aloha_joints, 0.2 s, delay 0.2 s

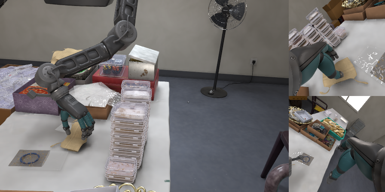R joints 49 19 -38 101 22 -98 39, 605 -106 366, 0 0 -100, 100 0 0, 96, tips 15 -12 123, 21 106 124, 4 106 125, -13 107 122. L joints 40 6 -58 57 1 -96 115, 582 147 47, 2 4 -100, -31 -95 -4, 51, tips 15 -13 124, 21 -80 126, 4 -80 125, -13 -80 122. Torso joints 440. Camera 1330 423 565, -90 -5 -43, -8 100 4
[0.705, 0.100, -1.009, 0.987, 0.011, -1.674, 2.006, 0.54, 0.015, -0.013, 0.124, 0.021, -0.080, 0.126, 0.004, -0.080, 0.125, -0.013, -0.080, 0.122, 0.851, 0.330, -0.659, 1.760, 0.390, -1.714, 0.689, 1.00, 0.015, -0.012, 0.123, 0.021, 0.106, 0.124, 0.004, 0.106, 0.125, -0.013, 0.107, 0.122, 0.440]

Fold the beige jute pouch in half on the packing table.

[0.702, 0.078, -1.011, 0.930, 0.007, -1.631, 2.008, 0.55, 0.015, -0.013, 0.124, 0.021, -0.080, 0.126, 0.004, -0.081, 0.125, -0.013, -0.080, 0.122, 0.851, 0.330, -0.659, 1.760, 0.389, -1.714, 0.689, 1.00, 0.015, -0.012, 0.123, 0.021, 0.106, 0.124, 0.004, 0.106, 0.125, -0.013, 0.107, 0.122, 0.440]
